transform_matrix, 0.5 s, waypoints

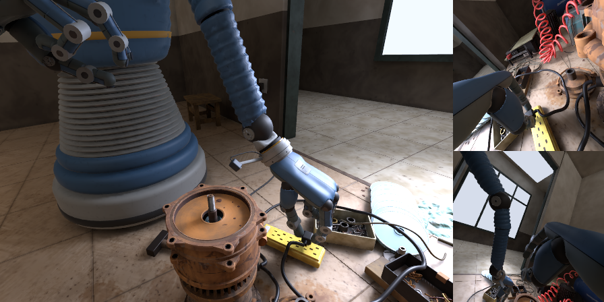R 479 -30 532, 16 70 -69, 45 57 69, 30, tips 26 47 198, 41 102 200, 11 103 199, -18 65 106. L 654 337 81, 4 6 -100, -90 -43 -6, 7, tips 27 -51 198, 29 -96 200, 11 -72 101, -19 -69 90. Camera 974 -58 546, -81 42 -41, 48 87 -6
right matrix: -0.878 0.450 0.161 0.479 0.422 0.571 0.704 -0.030 0.225 0.686 -0.692 0.532; gripper: 0.030; thumb: 0.026 0.047 0.198; index: 0.041 0.102 0.200; middle: 0.011 0.103 0.199; ring: -0.018 0.065 0.106
left matrix: 0.438 -0.898 0.040 0.654 -0.898 -0.435 0.063 0.337 -0.039 -0.064 -0.997 0.081; gripper: 0.007; thumb: 0.027 -0.051 0.198; index: 0.029 -0.096 0.200; middle: 0.011 -0.072 0.101; ring: -0.019 -0.069 0.090

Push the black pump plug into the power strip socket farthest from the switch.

right matrix: -0.878 0.450 0.161 0.479 0.422 0.572 0.703 -0.031 0.224 0.685 -0.693 0.533; middle: 0.011 0.104 0.199
left matrix: 0.425 -0.905 0.022 0.654 -0.903 -0.421 0.090 0.335 -0.072 -0.058 -0.996 0.056; gripper: 0.000; thumb: 0.029 -0.076 0.190; index: 0.033 -0.071 0.191
